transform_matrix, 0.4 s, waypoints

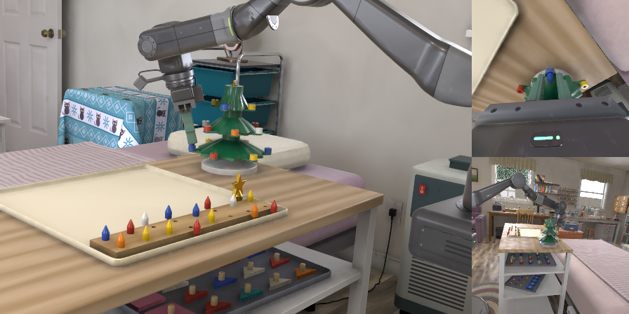R 727 156 870, -15 -20 -97, 80 -60 0, 22. Base. Camera -381 1074 1158, 70 -67 -22, -68 -73 6
matrix: 0.582 0.800 -0.149 0.727 0.774 -0.600 -0.200 0.156 -0.249 0.001 -0.968 0.870; gripper: 0.022
base: 0.000 0.000 0.000

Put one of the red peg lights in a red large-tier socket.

matrix: 0.547 0.825 -0.140 0.729 0.799 -0.565 -0.206 0.176 -0.249 0.001 -0.968 0.919
